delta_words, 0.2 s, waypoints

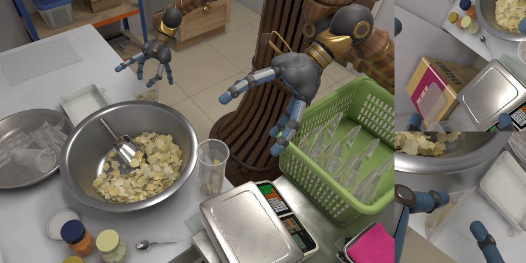R -230 875 1032, -45 78 -43, -61 8 79, 50, tips 0 -34 179, 146 0 157, 0 35 179, -146 0 157. L 131 541 503, -68 67 -30, -35 6 93, 195, tips 0 110 179, 110 0 179, 0 -110 179, -110 0 179. Camera 1838, 0 76 64, 100 0 0

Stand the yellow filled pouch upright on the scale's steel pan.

R right 1 down 28 tipaway 0 close 7t500504500i500500500m500496500r500500500 L right 0
